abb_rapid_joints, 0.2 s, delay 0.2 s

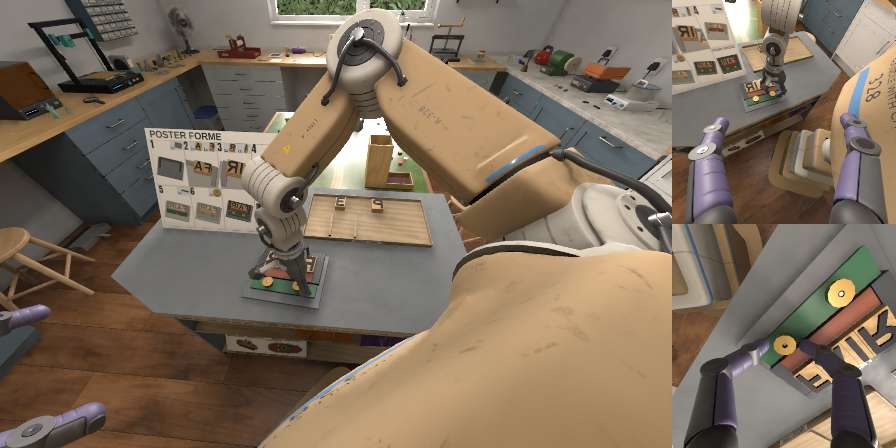R joints 111 11 -131 111 -49 6 -167, 343 -164 38, 0 0 -100, 99 -15 0, 35, tips 0 -26 146, 0 26 147. L joints 95 51 -43 144 -65 23 -134, 262 88 346, 13 -77 -63, -95 -28 16, 126, tips 0 75 146, 0 -74 147. Torso joints 517. Base. Head -42 47. Camera 79 -52 547, 51 -46 -73, -67 -74 0
T_ROB_R: MoveAbsJ [110.8,11.4,-131.5,111.1,-49.0,5.7,-166.5], vmax, fine, tool0;
T_ROB_R: g_MoveTo 35.0;
T_ROB_R: Set_thumb [0.0,-25.7,146.1];
T_ROB_R: Set_index [0.0,25.8,147.1];
T_ROB_L: MoveAbsJ [95.2,51.2,-43.5,144.4,-64.8,23.1,-134.5], vmax, fine, tool0;
T_ROB_L: g_MoveTo 126.1;
T_ROB_L: Set_thumb [0.0,74.6,146.0];
T_ROB_L: Set_index [0.0,-74.1,146.5];
Set_torso [517.4];
Set_base [0.0,0.0,0.0];
Set_head [-42.0,46.8];

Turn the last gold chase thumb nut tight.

T_ROB_R: MoveAbsJ [110.8,11.8,-131.4,111.2,-48.9,5.4,-166.1], vmax, fine, tool0;
T_ROB_R: g_MoveTo 24.2;
T_ROB_R: Set_thumb [0.0,-20.7,146.1];
T_ROB_R: Set_index [0.0,19.8,146.1];
Set_base [0.1,0.1,0.0];
